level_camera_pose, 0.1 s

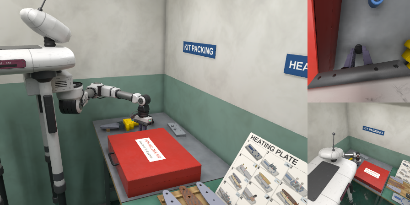R -65 650 1382, -4 100 -6, -78 0 63, 22. Base. Camera 676, 0 30 95, 100 -1 0
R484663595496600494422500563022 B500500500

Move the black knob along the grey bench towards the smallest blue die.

R484664595495600494422500563037
